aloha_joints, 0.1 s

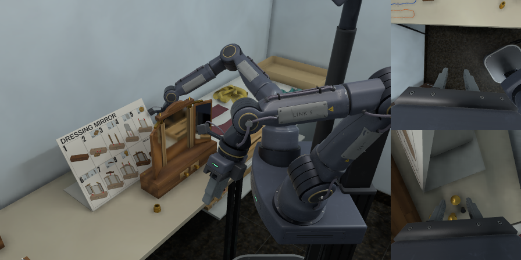R joints 55 56 42 80 -55 47 -33, 532 -416 49, 19 14 -97, 58 -82 0, 50. L joints 12 -16 10 116 -26 61 -36, 348 321 376, 32 13 -94, -58 -76 -30, 38. Torso joints 578. Base. Camera 398 975 983, -1 -84 -54, -100 1 0
[0.211, -0.281, 0.170, 2.017, -0.459, 1.073, -0.622, 0.35, 0.960, 0.985, 0.733, 1.402, -0.966, 0.827, -0.574, 0.45, 0.578, 0.000, 0.000, 0.000]

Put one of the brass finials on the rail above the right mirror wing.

[0.211, -0.283, 0.170, 2.019, -0.459, 1.073, -0.623, 0.35, 0.944, 1.024, 0.707, 1.384, -0.986, 0.793, -0.565, 0.45, 0.578, 0.000, 0.000, 0.000]
